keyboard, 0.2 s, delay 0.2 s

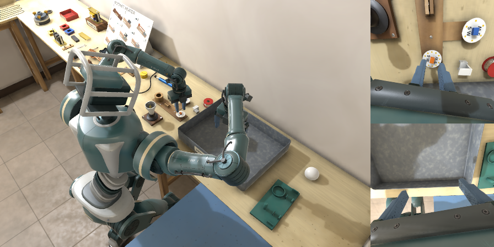R 154 896 780, 0 100 0, 80 0 -60, 110. L -56 1046 1070, 0 100 0, 90 0 44, 26. Base. Camera 1109, -2 74 68, 100 3 0

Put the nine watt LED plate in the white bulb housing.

L> f14 w1 x3
